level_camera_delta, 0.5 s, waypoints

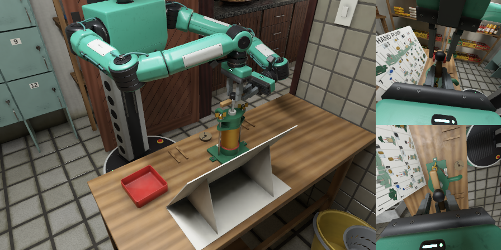R 155 486 851, 0 100 1, -53 -1 85, 38. L 193 508 878, -79 26 -55, -57 0 82, 17. Base. Camera 768, -2 59 81, 100 3 0

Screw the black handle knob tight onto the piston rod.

R500499500500469500501 L500500500500499499492 B500500500
